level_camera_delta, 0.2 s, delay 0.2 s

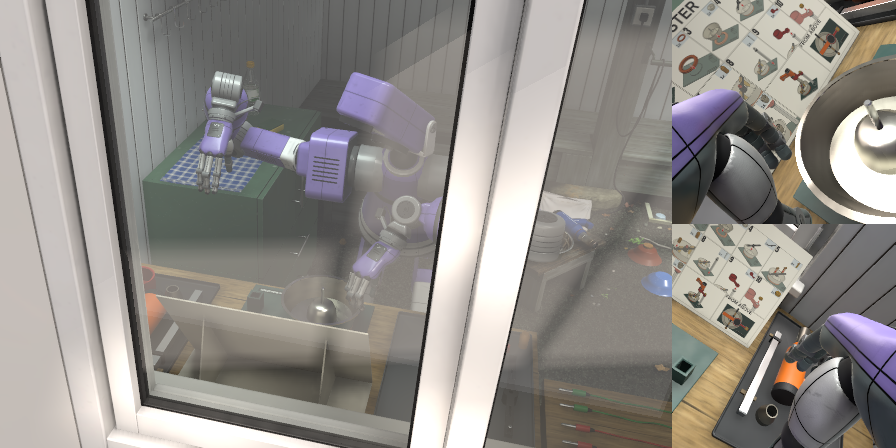R -246 785 1502, 0 100 0, -22 0 -98, 96, tips 15 -12 123, 21 106 124, 4 106 125, -13 107 122. L 107 960 1277, -4 100 -6, 73 7 68, 47, tips 15 -15 125, 21 -78 126, 4 -77 126, -12 -79 122. Base. Camera 1087, 2 51 86, 100 -5 0

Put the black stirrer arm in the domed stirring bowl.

R500500500 L553507468498465504499t500499499i500500499m500500500r500500500 B500500500
